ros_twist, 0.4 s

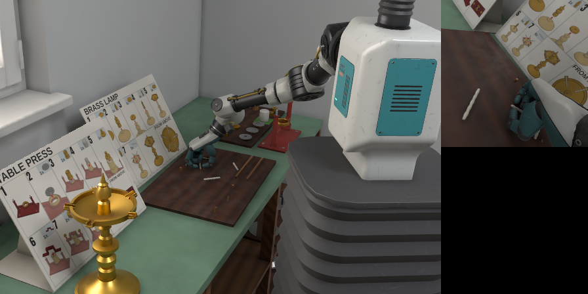R 299 -620 7, -2 11 -99, 100 0 -2, 4, tips 17 33 106, 18 61 107, 6 44 74, -10 40 66, -22 39 60. Base. Camera 448 995 834, -12 -90 -41, -99 11 5

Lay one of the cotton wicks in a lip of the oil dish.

twist: {linear: {x: 0.000, y: 0.001, z: -0.001}, angular: {x: 0.00, y: 0.00, z: 0.00}}
gripper: {position: 0.000}
thumb: {thumb_x: -0.001, thumb_y: 0.013, thumb_z: 0.001}
index: {index_x: 0.001, index_y: -0.011, index_z: 0.002}
middle: {middle_x: 0.000, middle_y: 0.000, middle_z: 0.000}
ring: {ring_x: 0.000, ring_y: 0.000, ring_z: 0.000}
little: {little_x: 0.000, little_y: 0.000, little_z: 0.000}
cmd_vel: {linear: {x: 0.000, y: 0.000}, angular: {z: 0.000}}
